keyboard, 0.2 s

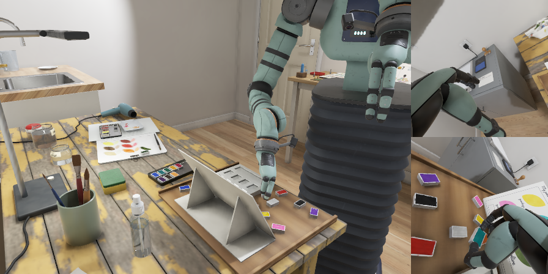R 156 423 629, -9 100 2, -16 0 -99, 15, tips 14 20 90, 14 58 92, 5 37 54. L 266 119 426, 0 100 0, 48 0 88, 81, tips 13 10 103, 18 -89 104, 3 -89 105. Base. Camera 1209, 0 37 93, 100 1 0

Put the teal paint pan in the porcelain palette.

R> a17 r3 w13 e8 j1 x14
